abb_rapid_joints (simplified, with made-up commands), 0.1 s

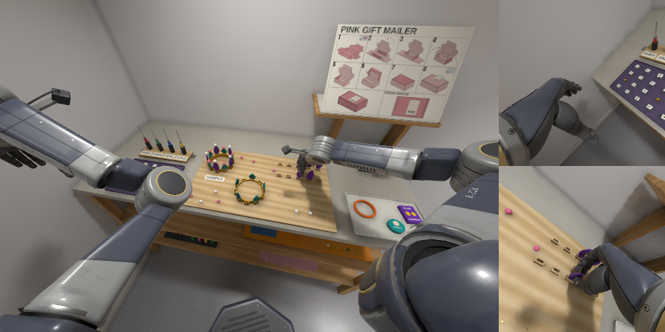R joints 62 94 -110 95 54 -54 75, 546 -351 69, 0 0 -100, 91 -41 0, 12, tips 15 33 125, 23 60 126, 6 60 126, -10 40 66, -21 39 60. L joints -17 82 51 87 -70 -92 -10, 535 403 279, 0 0 -100, -64 -77 0, 96, tips 15 12 123, 21 -106 124, 4 -106 125, -13 -107 122, -28 -104 102. Torso joints 582. Base. Camera 113 -20 596, 68 -16 -71, -23 -97 0
T_ROB_R: MoveAbsJ [62.0,94.0,-109.6,95.0,54.1,-54.0,75.1], v10, fine, tool0;
T_ROB_R: g_MoveTo 12.3;
T_ROB_R: Set_thumb [15.3,32.7,124.7];
T_ROB_R: Set_index [23.4,59.9,126.0];
T_ROB_R: Set_middle [6.3,60.2,125.7];
T_ROB_R: Set_ring [-9.8,40.3,66.4];
T_ROB_R: Set_little [-21.3,38.9,59.5];
T_ROB_L: MoveAbsJ [-16.9,82.1,50.9,86.8,-69.9,-91.6,-10.2], v10, fine, tool0;
T_ROB_L: g_MoveTo 96.0;
T_ROB_L: Set_thumb [15.1,12.0,123.1];
T_ROB_L: Set_index [21.1,-105.7,124.2];
T_ROB_L: Set_middle [4.0,-106.2,125.3];
T_ROB_L: Set_ring [-12.5,-106.9,121.5];
T_ROB_L: Set_little [-28.1,-104.4,102.2];
Set_torso [582.3];
Set_base [0.0,0.0,0.0];

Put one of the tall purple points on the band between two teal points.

T_ROB_R: MoveAbsJ [61.7,92.7,-110.3,94.5,52.4,-53.7,75.9], v60, fine, tool0;
T_ROB_R: g_MoveTo 2.5;
T_ROB_R: Set_thumb [15.3,37.7,124.7];
T_ROB_R: Set_index [23.4,52.9,126.0];
T_ROB_R: Set_middle [6.3,54.2,125.7];
T_ROB_R: Set_ring [-9.9,40.0,65.5];
T_ROB_R: Set_little [-21.1,38.9,59.7];
